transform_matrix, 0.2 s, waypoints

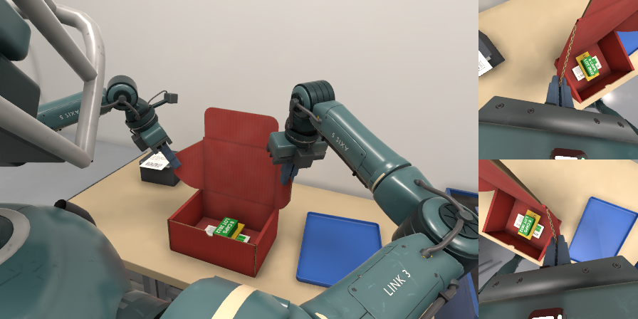R 568 -128 198, 25 22 -94, 64 -77 -1, 2. L 553 151 185, 36 -33 -88, -66 -75 1, 2. Base. Camera -77 -280 561, 83 34 -44, 39 -92 2
right matrix: 0.728 0.639 0.249 0.568 0.601 -0.769 0.217 -0.128 0.331 -0.009 -0.944 0.198; gripper: 0.002
left matrix: 0.665 -0.657 0.356 0.553 -0.571 -0.754 -0.326 0.151 0.482 0.014 -0.876 0.185; gripper: 0.002
base: 0.000 0.000 0.000

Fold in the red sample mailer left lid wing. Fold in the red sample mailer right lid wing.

right matrix: 0.815 0.506 0.281 0.563 0.475 -0.862 0.175 -0.121 0.331 -0.009 -0.944 0.198; gripper: 0.000
left matrix: 0.758 -0.523 0.389 0.546 -0.454 -0.852 -0.261 0.140 0.468 0.022 -0.884 0.185; gripper: 0.000
